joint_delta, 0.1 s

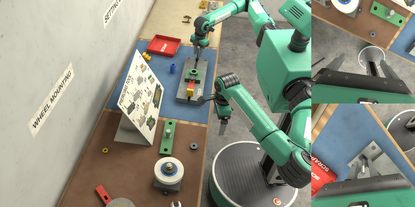R joints 96 94 -103 126 -95 84 -8, 389 -468 949, 1 0 -100, -66 75 -1, 30. L joints 112 61 -91 127 -71 98 -113, 427 262 1126, 0 0 -100, 0 -100 0, 110. Torso joints 640. Base. Camera 726 1078 2056, -3 -71 -71, -100 5 0

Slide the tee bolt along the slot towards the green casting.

R500500500499501500499470 B500500500
